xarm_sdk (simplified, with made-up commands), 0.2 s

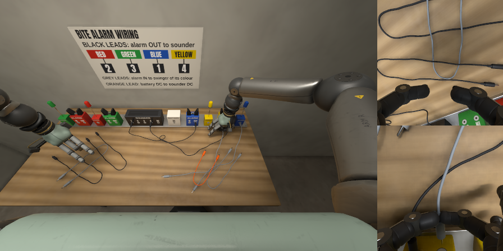R 576 -204 37, -3 2 -100, -3 100 2, 0, tips 0 -10 129, 23 80 144, 0 7 131, -23 77 145. L 428 521 127, 8 -13 -99, 64 77 -5, 24, tips 0 22 129, 23 -101 131, 0 -20 131, -23 -102 130. Base. Head 0 52. Camera 131 2 659, 62 0 -79, 0 -100 0
right.set_servo_cartesian([576.5, -204.0, 37.5, 178.9, -1.6, -178.5])
right.set_gripper_position(0)
right.move_thumb(0.0, -10.2, 129.3)
right.move_index(23.0, 80.4, 144.4)
right.move_middle(0.0, 6.6, 131.2)
right.move_ring(-23.0, 77.2, 145.3)
left.set_servo_cartesian([428.4, 520.7, 126.8, -176.9, 8.2, 140.7])
left.set_gripper_position(165)
left.move_thumb(0.0, 21.9, 129.2)
left.move_index(23.0, -100.6, 131.0)
left.move_middle(0.0, -20.3, 130.8)
left.move_ring(-23.0, -101.6, 130.2)
base.move(0.0, 0.0, 0.0)
head.move(-0.1, 51.7)

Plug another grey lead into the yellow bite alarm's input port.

right.set_servo_cartesian([575.2, -204.4, 37.1, 179.0, -1.4, -178.4])
right.set_gripper_position(1)
right.move_thumb(0.0, -2.2, 124.9)
right.move_index(23.0, 80.8, 144.2)
right.move_middle(0.0, -6.0, 123.0)
right.move_ring(-23.0, 77.3, 145.2)
left.set_servo_cartesian([427.9, 520.2, 127.4, -177.0, 8.3, 140.7])
left.set_gripper_position(164)
left.move_thumb(0.0, 21.8, 129.3)
left.move_index(23.0, -103.7, 127.9)
left.move_middle(0.0, -20.2, 130.9)
left.move_ring(-23.0, -102.9, 129.3)
base.move(0.1, 0.0, 0.0)
head.move(-0.2, 51.8)
